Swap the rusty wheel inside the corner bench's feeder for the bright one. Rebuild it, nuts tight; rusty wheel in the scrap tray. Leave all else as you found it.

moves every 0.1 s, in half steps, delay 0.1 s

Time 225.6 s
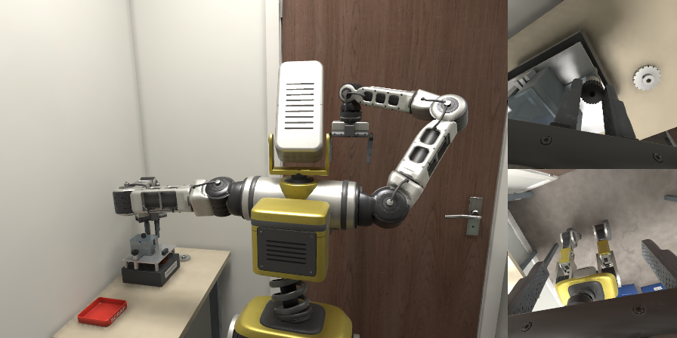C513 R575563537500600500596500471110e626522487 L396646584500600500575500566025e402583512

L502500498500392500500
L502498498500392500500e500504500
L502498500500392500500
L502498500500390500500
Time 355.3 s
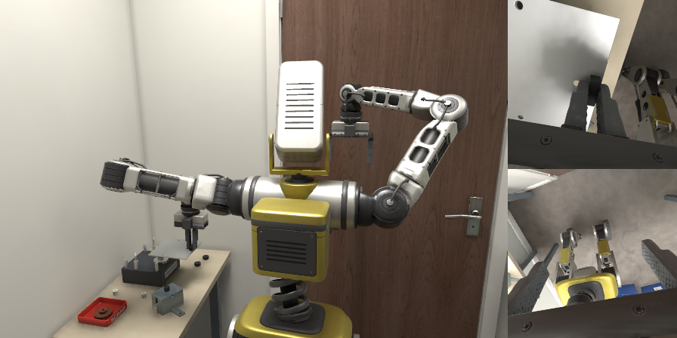C513 R575563537500600500596500471110e626522487 L438640552497600498597503477012e402560498

L409490539
L413506537499500506500
L423516532e497512512
L444518524500502504500
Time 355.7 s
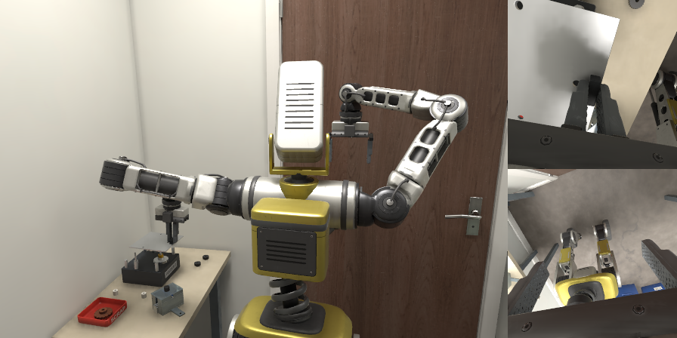C513 R575563537500600500596500471110e626522487 L420639560495600497597504476012e402559496

L463514516
L483506508
hold
L500498500
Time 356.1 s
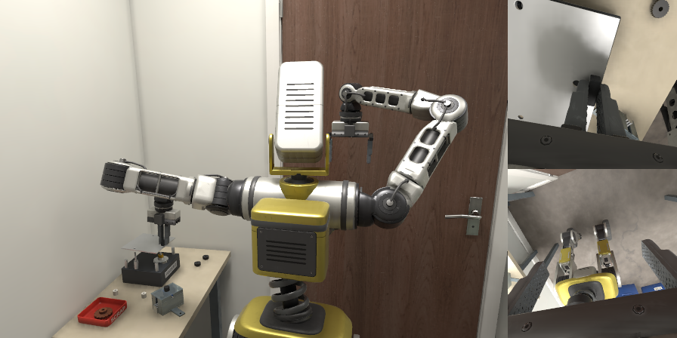C513 R575563537500600500596500471110e626522487 L413642563494600497597505476012e402561499

L500498500500500502500
L500500500
L502504500500500502500
L502506500
L500510500
L500512500500500502500
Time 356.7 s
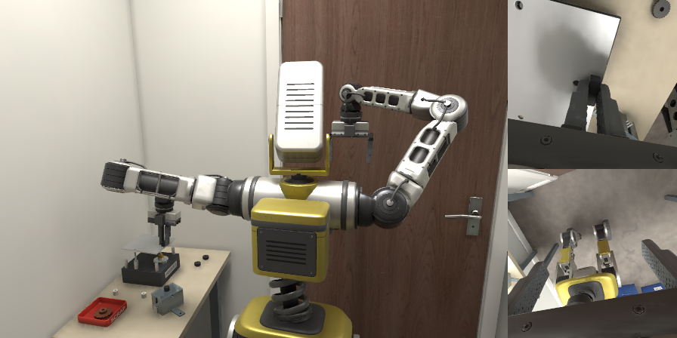C513 R575563537500600500596500471110e626522487 L413643563493600497597506476012e402561499

L500512500
L500510500
hold
hold
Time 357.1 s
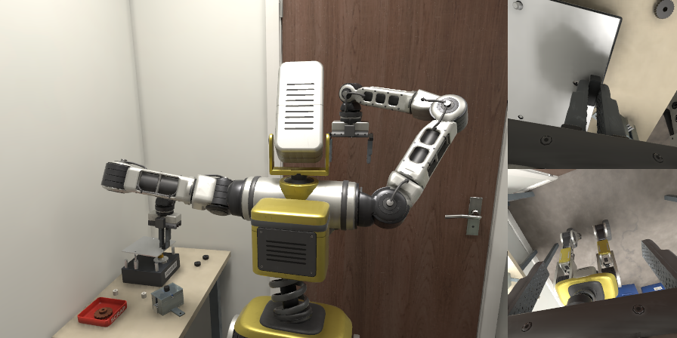C513 R575563537500600500596500471110e626522487 L413646563493600497597506476012e402562500

hold
L502500500
L502502500
L502506500
L502510500
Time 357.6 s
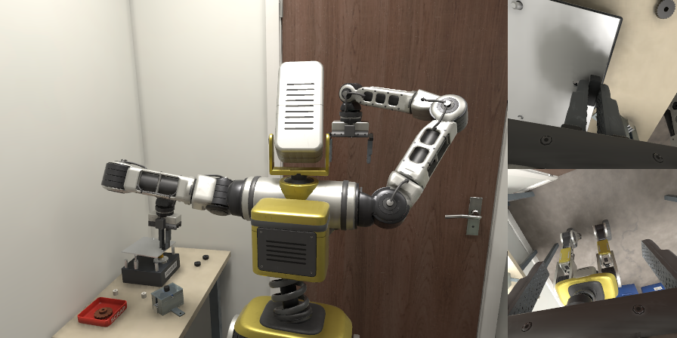C513 R575563537500600500596500471110e626522487 L413646563492600497597507476012e402562501

L502512500
L502512500
L500508500503500492500
L498504500507500485500
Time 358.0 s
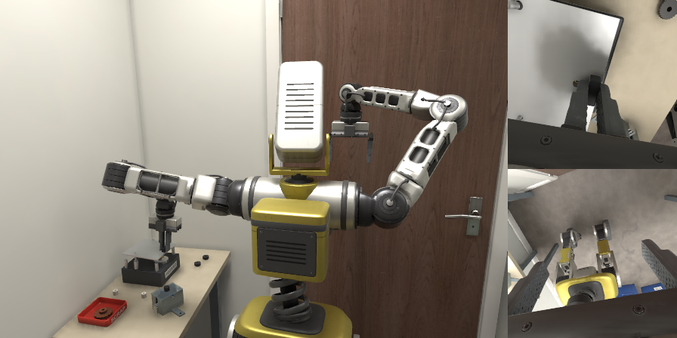C513 R575563537500600500596500471110e626522487 L413649563492600497597507476012e402562501

L498506500505500489500
L500508500
L500508500
L500504500
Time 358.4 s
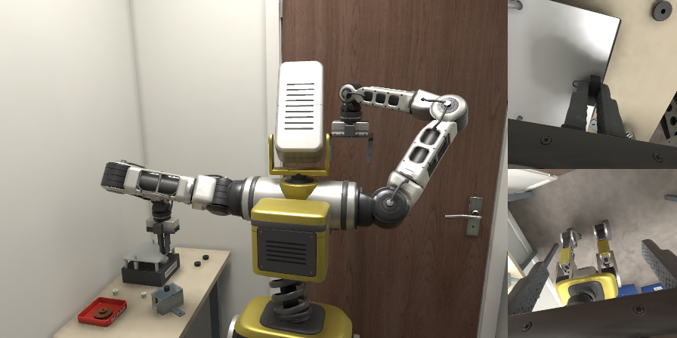C513 R575563537500600500596500471110e626522487 L413651563500600500597500476012e402562500

hold
hold
L498502500500500500512
hold
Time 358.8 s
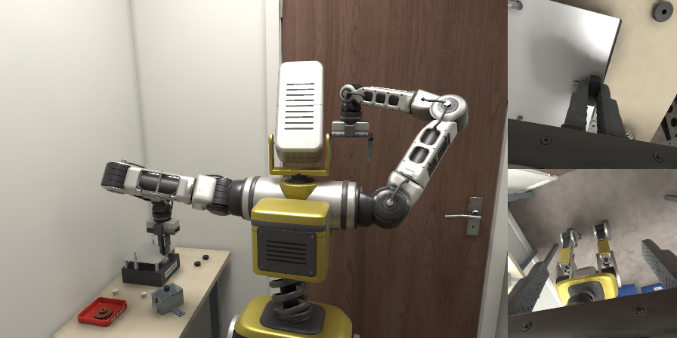C513 R575563537500600500596500471110e626522487 L413651563500600501597500476017e402562500

hold
hold
hold
L502494500
L502486500
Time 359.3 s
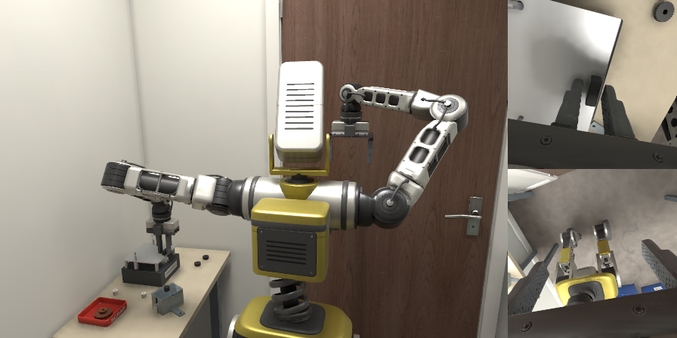C513 R575563537500600500596500471110e626522487 L413651563500600500597501476024e402562500

L500476500
L500470496498498498500
L498478482493486495500
L499490468489474489500
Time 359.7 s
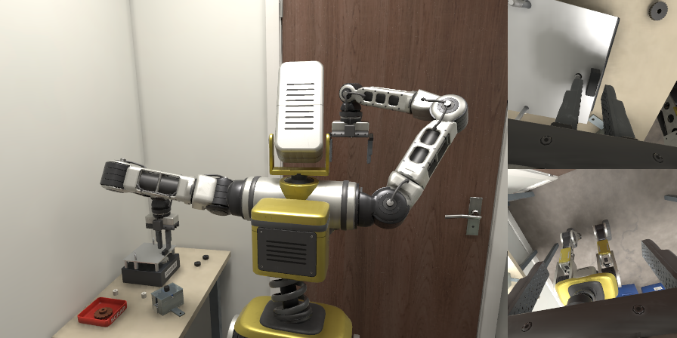C513 R575563537500600500596500471110e626522487 L413646562501600499597499478024e402561498

L498496460487468487500
L498498458487468489540e502494480
L500502458485468489540e500500484
L500504460483468490540
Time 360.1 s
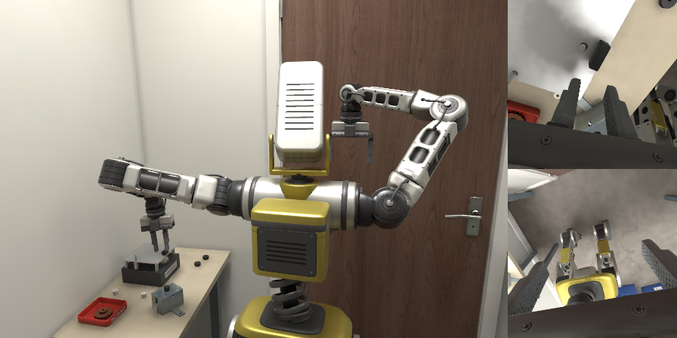C513 R575563537500600500596500471110e626522487 L412645552512599490599489505060e403559494

L498504460483468492540
L498506460483470492500
L500508460481470492500
L500510462481470492500
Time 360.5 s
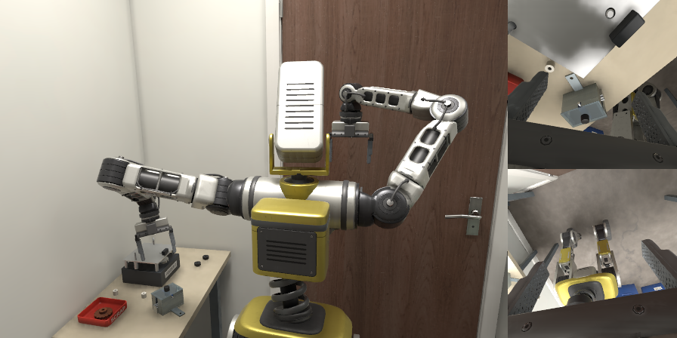C513 R575563537500600500596500471110e626522487 L412646545520596482595485527100e403558492

L498512462479470494500
L498514462479470494500
L500516464479472494500
L501518466478472496500
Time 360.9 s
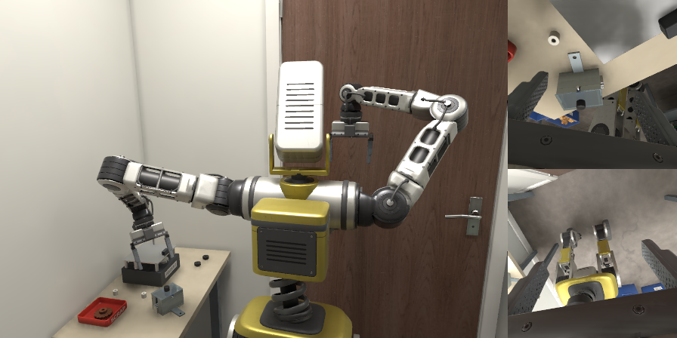C513 R575563537500600500596500471110e626522487 L412649536530591473585486550100e403557493

L499520468478472496500
L499522470478472496500
L499522472478474498500
L500520476480478500500
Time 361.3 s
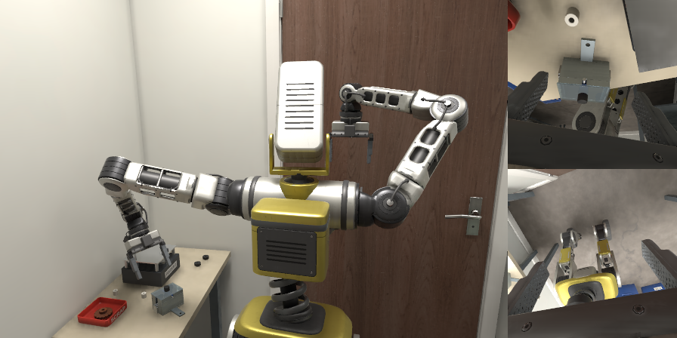C513 R575563537500600500596500471110e626522487 L412654529540585465572495569100e403558496

L501512486488488499500
hold
hold
hold
L506514495
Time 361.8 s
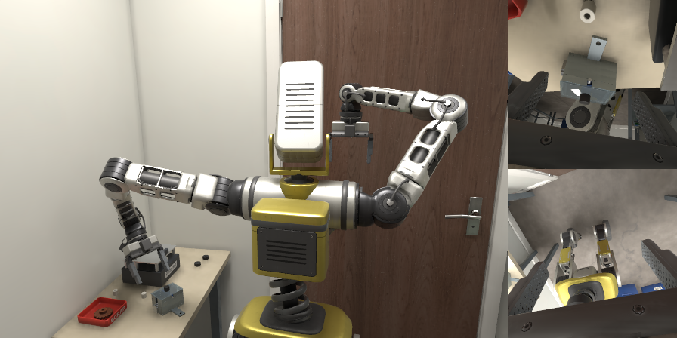C513 R575563537500600500596500471110e626522487 L412656527543582462567500575100e402560498

L513530489500502500500
L519538484
L520538482e497516506
L520538480
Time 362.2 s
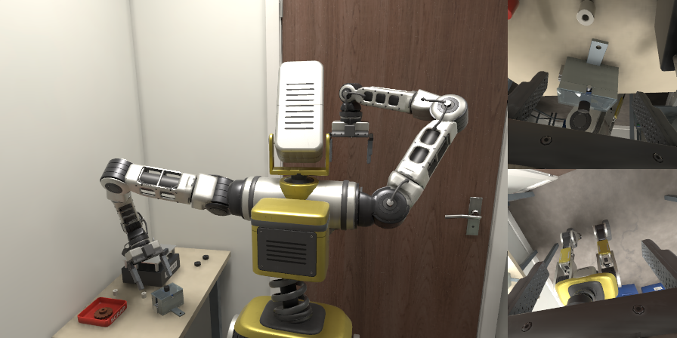C513 R575563537500600500596500471110e626522487 L414661525543582462567500574100e402561500

L520538482
L519536484
L517532486
L513524489
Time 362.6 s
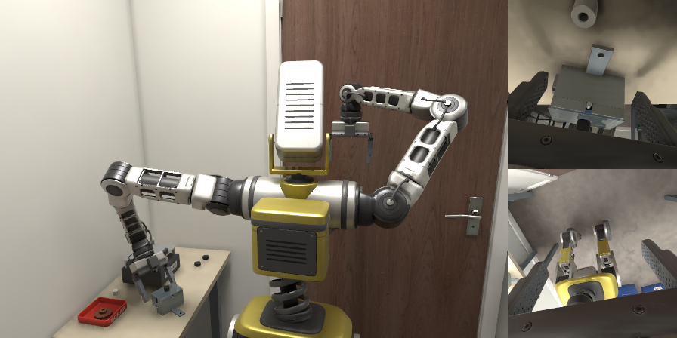C513 R575563537500600500596500471110e626522487 L419670521543582462567500574100e402564502

L507516493
L504508496
hold
hold
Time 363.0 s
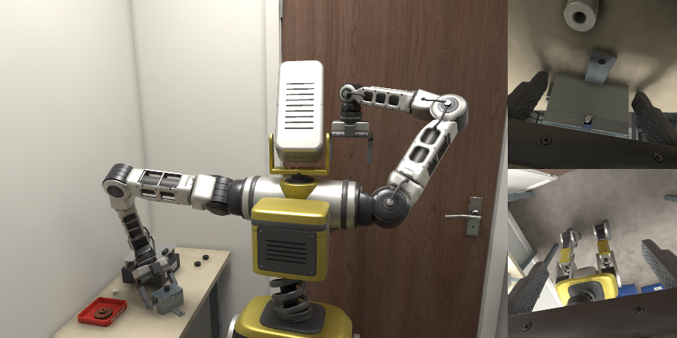C513 R575563537500600500596500471110e626522487 L421673519543582462567500574100e402566504

hold
L500498500500500500460
L500498500500500500460
L500500500500500500460
hold
